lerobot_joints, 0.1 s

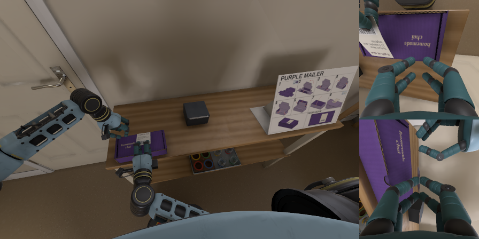R joints -8 -6 -61 97 103 64 -108, 410 83 906, 96 0 -28, 28 0 96, 0, tips 18 -5 131, 19 8 131, -19 6 130, -19 -6 131. L joints 58 46 -67 97 73 -82 -43, 497 175 899, 6 -17 -98, 0 98 -17, 14, tips 19 15 131, 19 -15 131, -19 -15 131, -19 15 131. Torso joints 732. Base. Head -12 53. Camera 126 -13 1424, 59 -12 -80, -20 -98 0
{"right_j1.pos": -8.0, "right_j2.pos": -5.7, "right_j3.pos": -61.3, "right_j4.pos": 97.2, "right_j5.pos": 102.5, "right_j6.pos": 63.6, "right_j7.pos": -107.9, "right_grip.pos": 0, "right_thumb_x.pos": 18.5, "right_thumb_y.pos": -5.2, "right_thumb_z.pos": 131.0, "right_index_x.pos": 18.6, "right_index_y.pos": 7.6, "right_index_z.pos": 130.8, "right_middle_x.pos": -18.6, "right_middle_y.pos": 6.5, "right_middle_z.pos": 130.3, "right_ring_x.pos": -18.6, "right_ring_y.pos": -6.5, "right_ring_z.pos": 130.7, "left_j1.pos": 58.1, "left_j2.pos": 45.8, "left_j3.pos": -67.1, "left_j4.pos": 97.0, "left_j5.pos": 72.8, "left_j6.pos": -82.1, "left_j7.pos": -43.3, "left_grip.pos": 12, "left_thumb_x.pos": 18.9, "left_thumb_y.pos": 15.0, "left_thumb_z.pos": 131.3, "left_index_x.pos": 18.6, "left_index_y.pos": -15.2, "left_index_z.pos": 131.2, "left_middle_x.pos": -18.6, "left_middle_y.pos": -15.0, "left_middle_z.pos": 131.2, "left_ring_x.pos": -18.6, "left_ring_y.pos": 14.7, "left_ring_z.pos": 131.2, "t1.pos": 731.7, "forward.pos": 0.0, "left.pos": 0.0, "turn_left.pos": 0.0, "pan.pos": -11.5, "tilt.pos": 52.8}

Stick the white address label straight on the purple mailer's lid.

{"right_j1.pos": -7.8, "right_j2.pos": -6.2, "right_j3.pos": -60.0, "right_j4.pos": 97.7, "right_j5.pos": 106.2, "right_j6.pos": 63.1, "right_j7.pos": -110.9, "right_grip.pos": 0, "right_thumb_x.pos": 18.5, "right_thumb_y.pos": -2.0, "right_thumb_z.pos": 129.7, "right_index_x.pos": 18.6, "right_index_y.pos": 2.1, "right_index_z.pos": 127.8, "right_middle_x.pos": -18.6, "right_middle_y.pos": 1.0, "right_middle_z.pos": 127.9, "right_ring_x.pos": -18.6, "right_ring_y.pos": -0.7, "right_ring_z.pos": 128.0, "left_j1.pos": 59.2, "left_j2.pos": 42.8, "left_j3.pos": -68.2, "left_j4.pos": 96.0, "left_j5.pos": 71.5, "left_j6.pos": -84.1, "left_j7.pos": -41.2, "left_grip.pos": 12, "left_thumb_x.pos": 18.9, "left_thumb_y.pos": 15.2, "left_thumb_z.pos": 131.3, "left_index_x.pos": 18.6, "left_index_y.pos": -15.5, "left_index_z.pos": 131.7, "left_middle_x.pos": -18.6, "left_middle_y.pos": -15.0, "left_middle_z.pos": 131.7, "left_ring_x.pos": -18.6, "left_ring_y.pos": 15.0, "left_ring_z.pos": 131.3, "t1.pos": 731.7, "forward.pos": 0.1, "left.pos": -0.1, "turn_left.pos": 0.0, "pan.pos": -11.5, "tilt.pos": 52.8}
